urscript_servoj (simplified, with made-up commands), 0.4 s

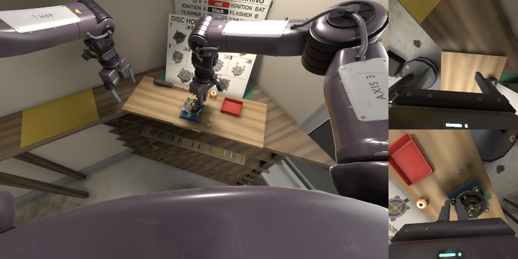R joints 100 14 -114 72 -72 15 108, 566 -80 78, 1 0 -100, -65 76 0, 15. L joints 108 22 -130 61 -68 30 15, 625 248 113, 0 0 -100, 92 -39 0, 110. Torso joints 754. Base. Camera 125 -5 589, 50 -5 -86, -9 -100 0
right: servoj([1.7494, 0.2469, -1.9897, 1.2623, -1.2541, 0.2686, 1.8870])
right: rq_move(220)
left: servoj([1.8858, 0.3921, -2.2723, 1.0594, -1.1925, 0.5241, 0.2647])
left: rq_move(0)
set_torso([0.754])
set_base([0.000, 0.000, 0.0000])

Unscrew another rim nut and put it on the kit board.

right: servoj([1.7366, 0.2441, -1.9761, 1.2508, -1.2669, 0.2571, 2.2613])
right: rq_move(255)
left: servoj([1.8825, 0.3913, -2.2726, 1.0575, -1.1905, 0.5235, 0.2649])
set_torso([0.756])
set_base([0.000, 0.000, -0.0003])
